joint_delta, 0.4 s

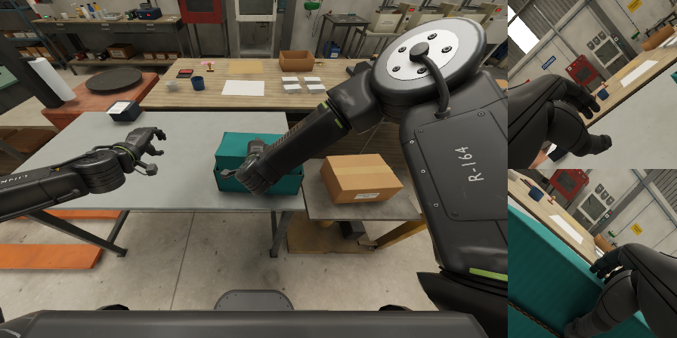R joints 115 4 -132 116 -144 78 -45, 527 2 167, 45 -3 -89, 89 -5 45, 69, tips 13 -3 104, 18 78 106, 4 79 105, -10 74 102, -24 75 92. L joints 110 81 -125 132 5 -46 93, 526 292 222, 57 -5 -82, -82 0 -57, 31, tips 13 -17 105, 20 -61 105, 5 -60 106, -8 -34 55, -18 -32 50. Torso joints 762. Base. Head 0 50. Camera 129 2 578, 64 0 -77, 0 -100 0

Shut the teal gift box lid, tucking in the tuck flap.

R510530528476599415418481t501511501i500496500m500498500r500499500l500500500 L500499500500500500500501t500500500i500500500m500500500r500500500l500500500 B500500500 E501500
